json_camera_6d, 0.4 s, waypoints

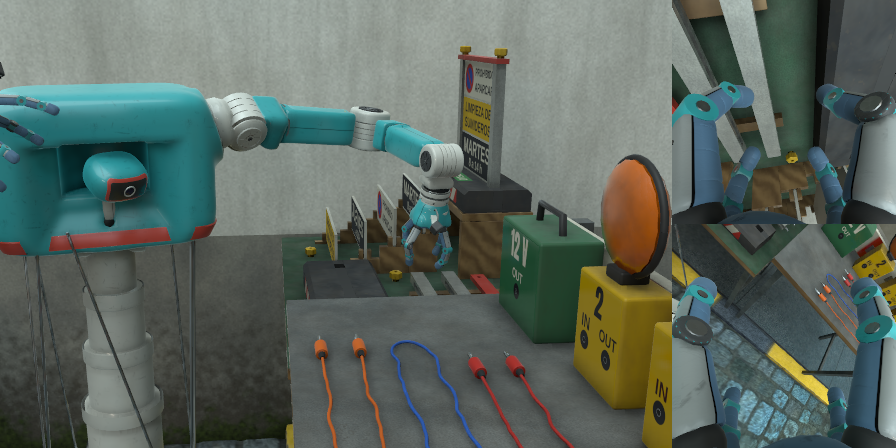R -472 -116 1112, 78 56 28, 14 28 -95, 126, tips 0 -73 123, 72 0 123, 0 72 123, -72 0 123. L 184 66 1544, -12 89 43, -72 22 -65, 70, tips 0 43 123, 41 0 123, 0 -41 123, -41 0 123. Base. Camera 1300, 0 -97 -25
{"right": {"position": [-0.472, -0.116, 1.112], "rotation": [0.608, -0.782, -0.137, 0.142, 0.277, -0.950], "gripper": 0.126, "thumb": [0.000, -0.073, 0.123], "index": [0.072, 0.000, 0.123], "middle": [0.000, 0.072, 0.123], "ring": [-0.072, 0.000, 0.123]}, "left": {"position": [0.184, 0.066, 1.544], "rotation": [0.682, 0.387, -0.621, -0.723, 0.223, -0.654], "gripper": 0.070, "thumb": [0.000, 0.043, 0.123], "index": [0.041, 0.000, 0.123], "middle": [0.000, -0.041, 0.123], "ring": [-0.041, 0.000, 0.123]}, "base": [0.000, 0.000, 0.000]}

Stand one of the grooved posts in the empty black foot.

{"right": {"position": [-0.472, -0.116, 1.112], "rotation": [0.608, -0.782, -0.137, 0.142, 0.277, -0.950], "gripper": 0.126, "thumb": [0.000, -0.073, 0.123], "index": [0.072, 0.000, 0.123], "middle": [0.000, 0.072, 0.123], "ring": [-0.072, 0.000, 0.123]}, "left": {"position": [0.206, 0.114, 1.600], "rotation": [0.761, 0.422, -0.492, -0.648, 0.463, -0.605], "gripper": 0.076, "thumb": [0.000, 0.045, 0.123], "index": [0.045, 0.000, 0.123], "middle": [0.000, -0.045, 0.123], "ring": [-0.045, 0.000, 0.123]}, "base": [0.000, 0.000, 0.000]}
